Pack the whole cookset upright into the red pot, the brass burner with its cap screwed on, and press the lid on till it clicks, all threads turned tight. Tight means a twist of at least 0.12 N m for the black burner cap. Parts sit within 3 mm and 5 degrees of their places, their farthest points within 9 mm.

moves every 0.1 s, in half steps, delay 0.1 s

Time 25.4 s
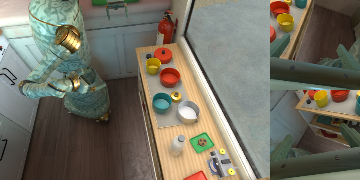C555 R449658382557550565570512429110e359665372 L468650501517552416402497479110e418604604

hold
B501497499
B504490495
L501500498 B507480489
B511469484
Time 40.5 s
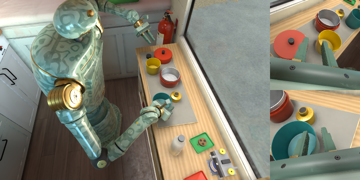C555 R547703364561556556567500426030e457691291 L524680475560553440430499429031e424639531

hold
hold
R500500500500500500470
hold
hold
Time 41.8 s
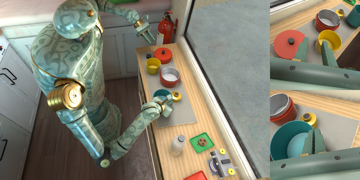C555 R548694366560557556569499427003e461689291 L524680475560553440430499429031e424639531

R521438561502490501500
R526448573502488501500
R527458582502486501500
R528468586502484501500
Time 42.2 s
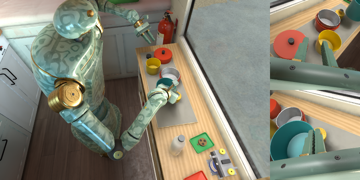C555 R553682380555557561574499433003e476684299 L524680475560553440430499429031e424639531

R529476588501484498500e551480572
R531484591501484498500e545480579
R532492593502482501500e541478579
R532498593502482501500
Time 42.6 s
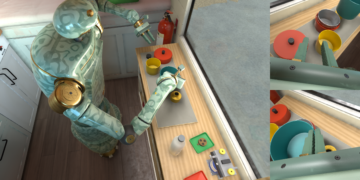C555 R561678400547557567582499443003e488679314 L524680475560553440430499429031e424639531

R529502582500486500500
R523504568500488500500
R515504546502492501500
R509504526502496501500
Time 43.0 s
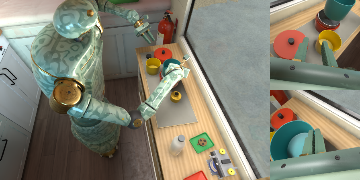C555 R567679417539557572588500452003e495673329 L524680475560553440430499429031e424639531

R503502511
hold
hold
hold
hold
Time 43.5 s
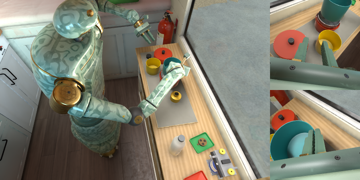C555 R568680419539557573588500453003e496672333 L524680475560553440430499429031e424639531

hold
R499498498
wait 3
R500500500
R499504502
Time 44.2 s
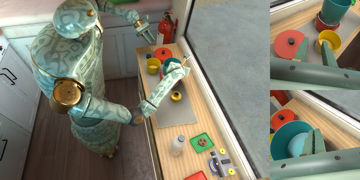C555 R568680419539557573588500453003e496672333 L524680475560553440430499429031e424639531

R498508501501500498500
R498514501
R498522501
R498528501500500500500
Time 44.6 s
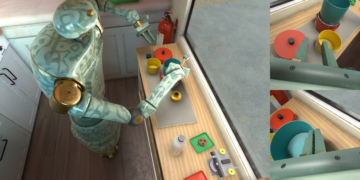C555 R568682419539556573588499453003e495673333 L524680475560553440430499429031e424639531

R498534499
R498542499
R498546499
R498546499
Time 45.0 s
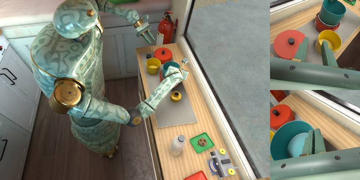C555 R568690420540557572588498453003e493676334 L524680475560553440430499429031e424639531

R498542499e486518510
R500532500e488514511
R498522499
R498510499
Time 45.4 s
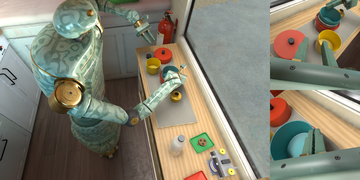C555 R568699420540557572588498453003e490680335 L524680475560553440430499429031e424639531

hold
hold
R498500499500500500527
hold
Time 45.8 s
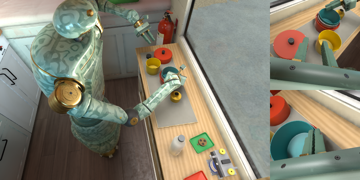C555 R568701420540557572588498453003e490680336 L524680475560553440430499429031e424639531

hold
R500498500
hold
R500492500
R496484501500498500500
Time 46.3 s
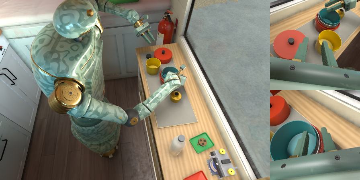C555 R568701420540557572588498453030e490680336 L524680475560553440430499429031e424639531

R486474506
R473468515500494500500
R451470525500490500500
R432476531502486501500
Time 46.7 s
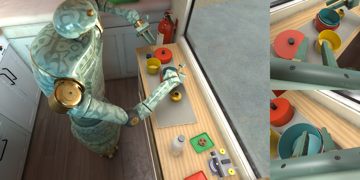C555 R565696421538557573589498455030e490680335 L524680475560553440430499429031e424639531

R417486539502484501500
R407494545502482501500
R402496547502482501500e479526508
R402498545502482501500e478524512
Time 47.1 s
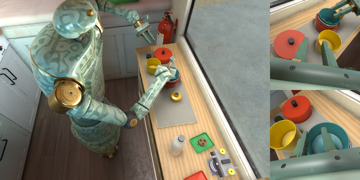C555 R548693430529556577594499465030e488683334 L524680475560553440430499429031e424639531

R404498546502482501500e481520513
R407498545502480501500e483516514
R414498541502482501500
R427498534502486501500
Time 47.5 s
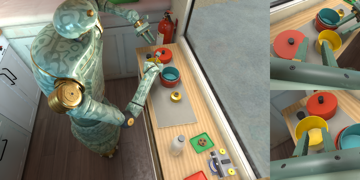C555 R528693440519555581598499478030e484687337 L524680475560553440430499429031e424639531

R447498523502490501500
R469500513502494501500
R486500506
R496498501500498500500
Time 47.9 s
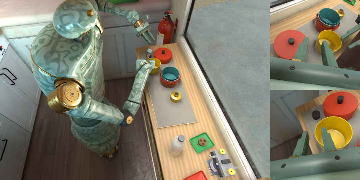C555 R516693446512554583599500486030e481689339 L524680475560553440430499429031e424639531

hold
hold
R499504502
R500510506
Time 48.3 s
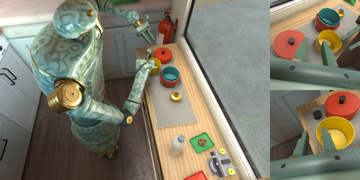C555 R515693446512554583599500487030e482689339 L524680475560553440430499429031e424639531

R500518513
R502524515
R502528515
R500528515
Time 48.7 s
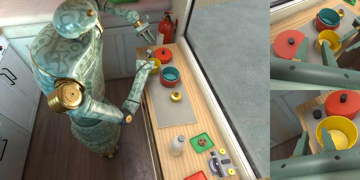C555 R516697449511554583599500487030e480690341 L524680475560553440430499429031e424639531

R498522512
R500512508
hold
hold
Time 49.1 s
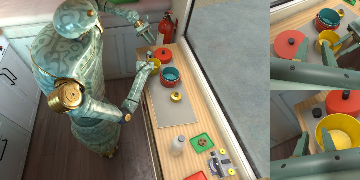C555 R516702452511554583599500487030e479691343 L524680475560553440430499429031e424639531

R501500498
hold
R500500500500500500470
hold
hold
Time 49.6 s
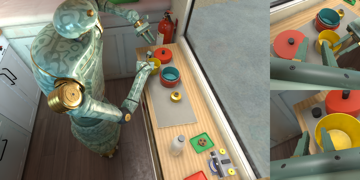C555 R516702452511554583599500487011e479691343 L524680475560553440430499429031e424639531

hold
R500496500
R500490500
R500482500
R498464499
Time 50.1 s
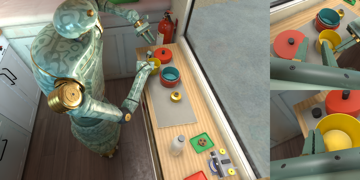C555 R516701452511554583599500487002e479691343 L524680475560553440430499429031e424639531

R501444498
R506426495500502500500e525474506
R512416489e530468503
R525420478500504500500
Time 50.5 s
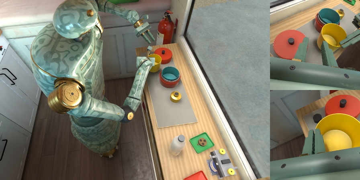C555 R517690451512554583599500486002e483687344 L524680475560553440430499429031e424639531

R538432470500506500500
R552452461500510500500
R560472454500512500500
R564488448501512498500
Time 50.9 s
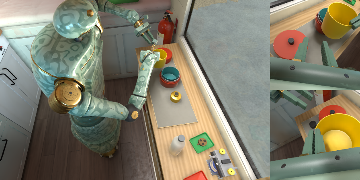C555 R524676445516555582598500481002e490679341 L524680475560553440430499429031e424639531

R564498448501512498500
R560502454500512500500
R550504461500510500500e499502483
R536504471
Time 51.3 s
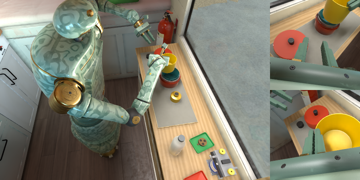C555 R538675434523554581596500473002e492677334 L524680475560553440430499429031e424639531

R522506484501504498500
R509502492
hold
hold
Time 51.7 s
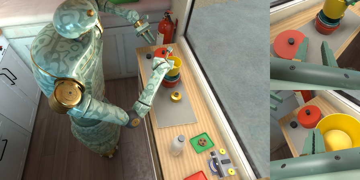C555 R543676429526554580595500469002e492678332 L524680475560553440430499429031e424639531

hold
hold
hold
R499498502
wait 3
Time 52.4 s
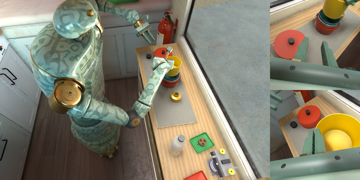C555 R543676430526554580595500469002e492678333 L524680475560553440430499429031e424639531

R498502499
R498506499499500502500
R500512500
R501516502
R499524502
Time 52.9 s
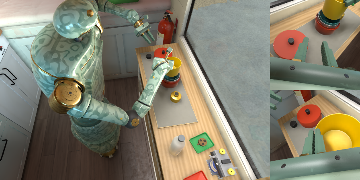C555 R543677430525554580595501469002e491679333 L524680475560553440430499429031e424639531

R500530500
R501538498
R499544498
R498550499
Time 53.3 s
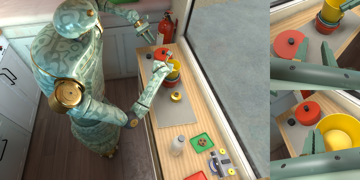C555 R544684430525554580595501469002e489681333 L524680475560553440430499429031e424639531

R498550499
R498546499
R499538498
R501524498
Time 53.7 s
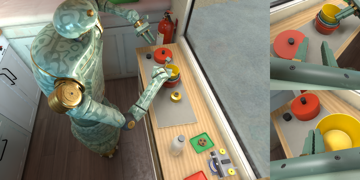C555 R544695430525554580595501469002e485686333 L524680475560553440430499429031e424639531

R500512500
hold
R498500499
hold
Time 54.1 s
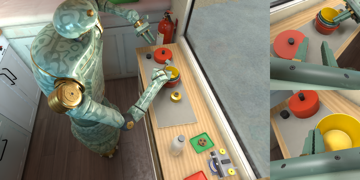C555 R544699430526554580595500469002e484687333 L524680475560553440430499429031e424639531

hold
R498500499499500502540 L500500500500500500534
R498500499499500502540
R500500500500500500540
R500498500500500500540 L498498499
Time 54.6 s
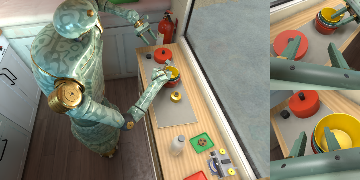C555 R544699430525555580595501469042e484687333 L524680475560553440430499429065e424639531

R500498500500500500535
hold
R498496499 L500500500500498500500
R498488499 L500504500501496502500
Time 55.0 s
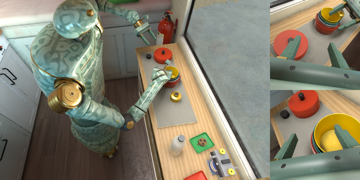C555 R544699430525555580595501469086e484687333 L524680475560553440430499429065e424639531

R500480494502502499500 L499508502504494507500
R503474482502504499500e495504490 L499514504506492514500
R504474466505510497500e488512478 L498520506507488519500
R505476449507514496500e479518460 L498526506509484524500
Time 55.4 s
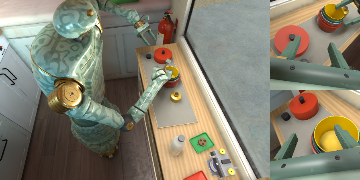C555 R544694427528553580594501467086e484687332 L524682476559559445434496425065e425637531

R506488433509518492500 L496526505511482526500
R507502421511520493500 L498526508511482524500
R508516419512522493500 L498526508511482524500
R508526419513522491500 L495526509511482526500
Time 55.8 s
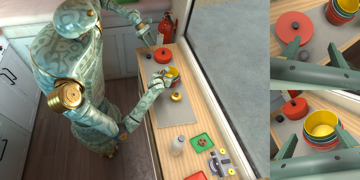C555 R545693412541546579589499454086e477692321 L524689478553574458446492416065e430634532

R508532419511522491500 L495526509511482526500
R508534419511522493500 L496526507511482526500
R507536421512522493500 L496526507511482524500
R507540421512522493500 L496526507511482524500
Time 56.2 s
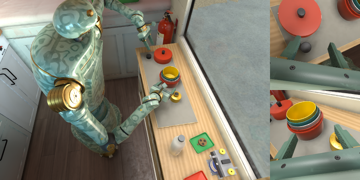C555 R547700394556536574580499440086e462699312 L523694479542586471459490409065e439633533

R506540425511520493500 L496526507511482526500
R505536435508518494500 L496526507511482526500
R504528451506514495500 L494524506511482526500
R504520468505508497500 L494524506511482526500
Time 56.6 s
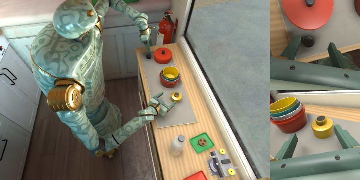C555 R548708379568528568571500429086e449702306 L522700481528595484474492404065e449633532

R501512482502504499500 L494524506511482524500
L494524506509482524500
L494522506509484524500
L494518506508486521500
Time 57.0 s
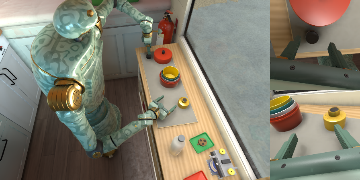C555 R548710375570526566569500427086e446702305 L521706483511599494488496401065e459634529

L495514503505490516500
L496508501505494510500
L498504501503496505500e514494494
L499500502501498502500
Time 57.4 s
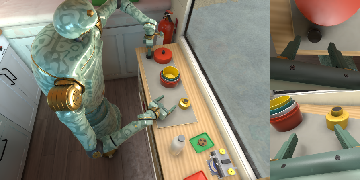C555 R548710375570526566569500427086e446702305 L520709484500600500495500400065e465634527

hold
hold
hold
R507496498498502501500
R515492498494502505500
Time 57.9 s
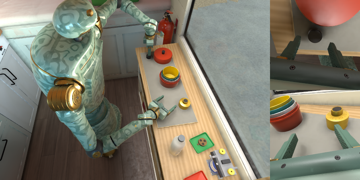C555 R548710375570526566569500427086e446702305 L520709484500600500496500400065e466633527

R530486499491500508500
R544482494488500513500
R555480492484502518500
R561478492482502519500
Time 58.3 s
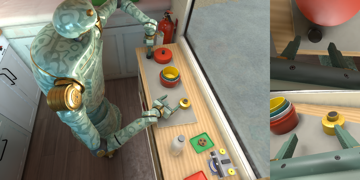C555 R554708375569534564568500427086e453700306 L520709484500600500496500400065e466633527

R557480492482502518500
R548484494485500514500
R533490493489500509500
R520494496492502506500
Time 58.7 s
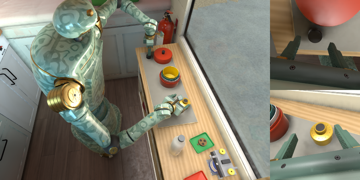C555 R567704373564551558567500426086e469693307 L520709484500600500496500400065e466633527

R509496499
R502496499499500502500
hold
hold
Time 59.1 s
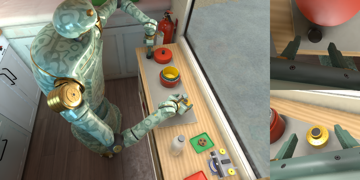C555 R570703372562554556567500426086e473690308 L520709484500600500496500400065e466633527

R499504502
R503512505
R506520508
R510528509
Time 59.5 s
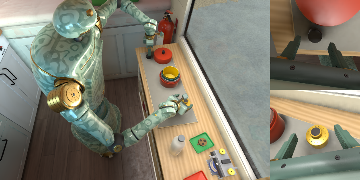C555 R570704373562555556567500426086e473690308 L520709484500600500496500400065e466633527

R511534512e499512525
R511538512
R511536512
R510530509
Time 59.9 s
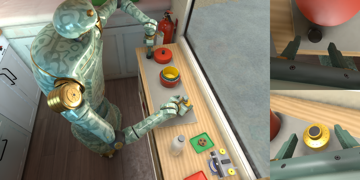C555 R572712375562555556567500426086e474692313 L520709484500600500496500400065e466633527

R506522506
R503514503
R501506502
hold
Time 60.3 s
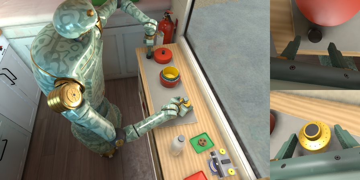C555 R574717376562555556567500426086e474693316 L520709484500600500496500400065e466633527

hold
hold
R498498499500500500460
R498498499500500500460
R500498500500500500460
